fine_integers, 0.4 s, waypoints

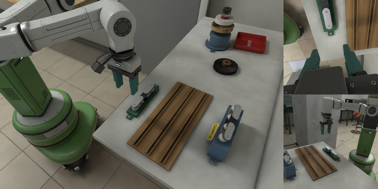R 627 -316 164, -1 -2 -100, 86 -50 0, 53. Base. Camera 728 -751 593, -8 68 -73, 100 7 -5
62704,-31594,16354,27143,15581,-325,5287,0,0,0

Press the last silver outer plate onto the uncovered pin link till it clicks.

done
